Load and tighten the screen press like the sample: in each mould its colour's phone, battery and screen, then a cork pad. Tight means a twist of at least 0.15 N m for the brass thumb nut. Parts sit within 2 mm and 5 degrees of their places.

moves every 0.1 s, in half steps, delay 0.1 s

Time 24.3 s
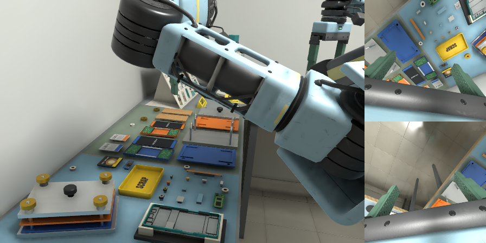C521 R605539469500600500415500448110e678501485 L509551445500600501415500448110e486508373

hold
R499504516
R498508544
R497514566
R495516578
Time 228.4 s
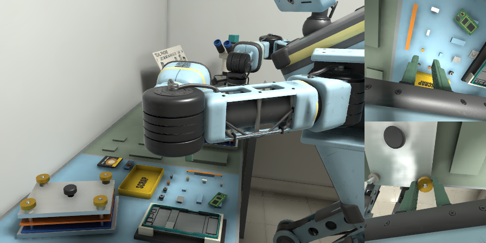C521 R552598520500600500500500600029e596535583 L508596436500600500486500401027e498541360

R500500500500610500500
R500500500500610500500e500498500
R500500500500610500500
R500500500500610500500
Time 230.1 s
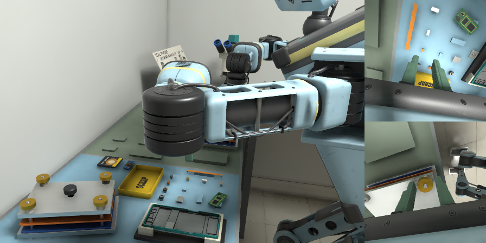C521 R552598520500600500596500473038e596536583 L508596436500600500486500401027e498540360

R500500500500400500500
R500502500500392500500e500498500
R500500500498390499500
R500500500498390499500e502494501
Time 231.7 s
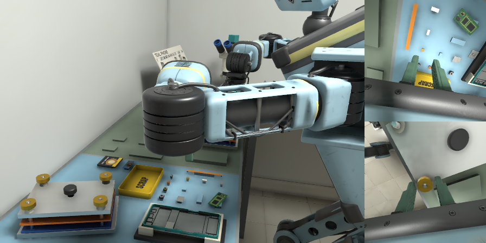C521 R552598520500600500404500527038e596534582 L508595436500600500486500401027e498540360

R500500500498390499500
R500500500500392500500e500494500
R500500500500392500500
R500500500500390500500
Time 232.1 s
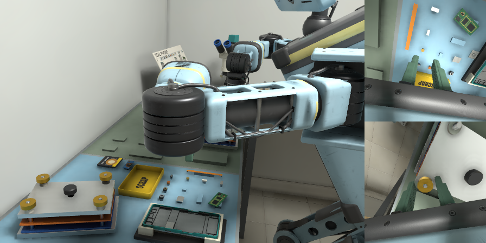C521 R552598520500600500415500447038e596533583 L508596436500600500486500401027e498541360

R500500500500390500500e500496500
R500500500501390498500
R498498499501390498500
R498500499500390500500e500496500
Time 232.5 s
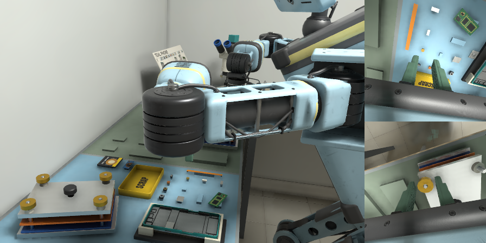C521 R552598520500600500482500402038e596533582 L508596436500600500486500401027e498541360

R500500500500416500500
R500500500500460500500
hold
hold
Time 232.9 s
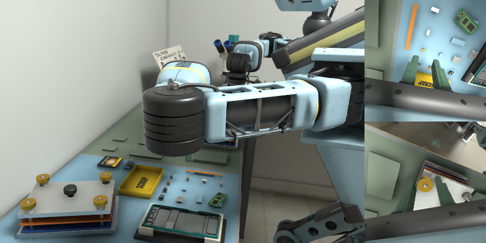C521 R552598520500600500541500409038e596533582 L508596436500600500486500401027e498541360

R500500500500500500481
hold
hold
hold
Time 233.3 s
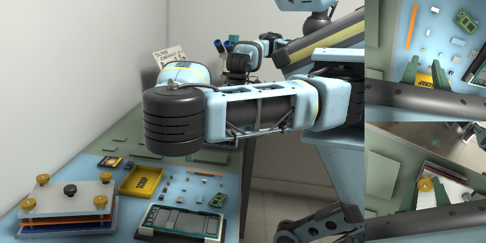C521 R552598520500600500541500409029e596533582 L508596436500600500486500401027e498541360

R500500500500524500500
R500500500500570500500
R500500500500600500500e500500500
R500500500500608500500
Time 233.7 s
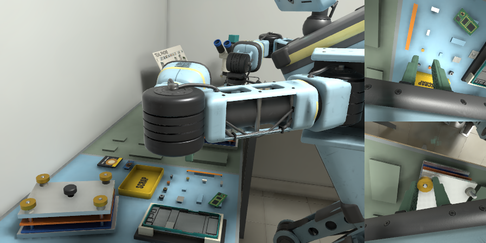C521 R552598520500600500517500402029e596533582 L508596436500600500486500401027e498540360

R500500500500610500500
R500500500500610500500e500500500
R500500500502610501500
R500500500502610501500
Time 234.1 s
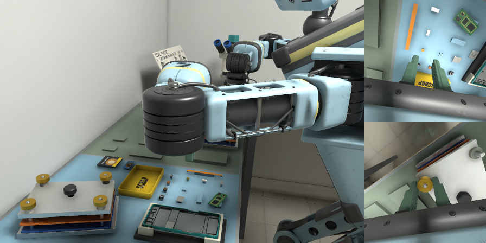C521 R552598520500600500439500421029e596534582 L508596436500600500486500401027e498540360

R500500500499610502500e501500498
R500500500499610502500
R500500500500610500500
R500500500500608500500e500500500
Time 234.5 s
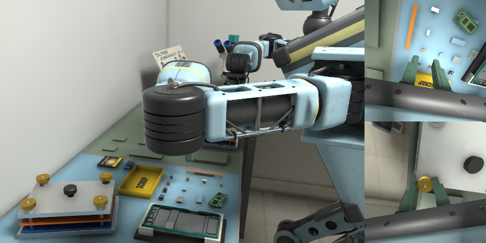C521 R552598520500600500400500492029e596534583 L508596436500600500486500401027e498540360

R500500500502610501500
R500500500502610501500
R500500500501610503500e500500500
R498500499501610503500
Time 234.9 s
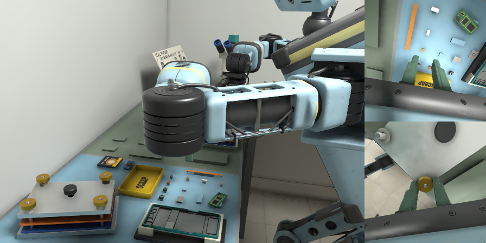C521 R552598520501600500427501568029e596535583 L508596436500600500486500401027e498540360

R498500499501610503500
R498500499501610503500e500500500
R498500499500610500500
R498500499500610500500
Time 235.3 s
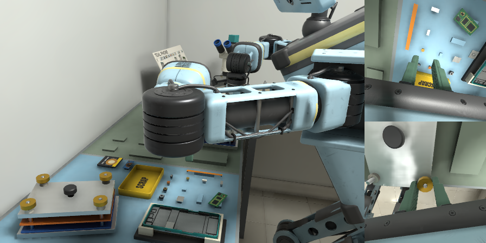C521 R552599520500600500501500600029e596535583 L508595436500600500486500401027e498541360

R500500500502610501500e498498499
R500500500502610501500
R500500500502610501500
R499500502500610500500e499500497
